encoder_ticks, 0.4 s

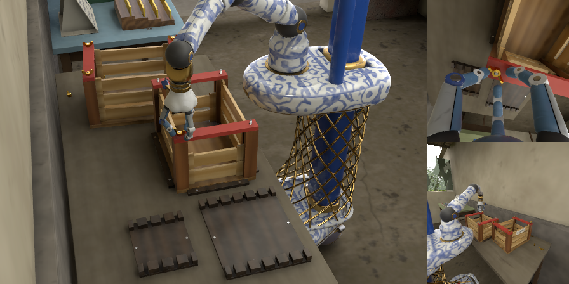R joints -22 51 30 62 -25 73 -117, 532 357 1007, 0 0 -100, -97 22 0, 35, tips 0 -26 147, 22 13 147, -22 12 147. Torso joints 579. Base. Camera 805 1665 1953, -22 -77 -59, -96 27 0
1796,2634,2394,2751,1765,2874,717,35,0,-26,147,22,13,147,-22,12,147,579,0,0,2048

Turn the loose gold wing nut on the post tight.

1796,2638,2394,2743,1765,2878,713,18,0,-19,146,15,8,145,-15,8,145,579,0,0,2048
